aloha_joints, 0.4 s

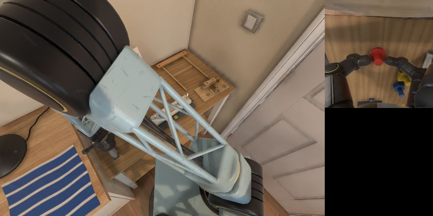R joints -75 37 -8 127 10 14 22, 265 479 821, 5 3 -100, 79 61 6, 29, tips 0 -29 158, 30 123 158, 0 24 160, -30 120 161. Torso joints 510. Base. Head 1 59. Camera 8 205 1646, 52 1 -85, 2 -100 0
[-1.305, 0.639, -0.136, 2.210, 0.171, 0.251, 0.380, 0.19, 0.000, -0.029, 0.158, 0.030, 0.123, 0.158, 0.000, 0.024, 0.160, -0.030, 0.120, 0.161, 0.510, 0.000, 0.000, 0.000, 0.022, 1.023]

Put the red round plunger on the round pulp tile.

[-1.304, 0.640, -0.136, 2.209, 0.171, 0.252, 0.380, 0.14, 0.000, -0.023, 0.158, 0.030, 0.124, 0.158, 0.000, 0.021, 0.160, -0.030, 0.124, 0.157, 0.509, 0.000, 0.000, 0.000, 0.022, 1.025]
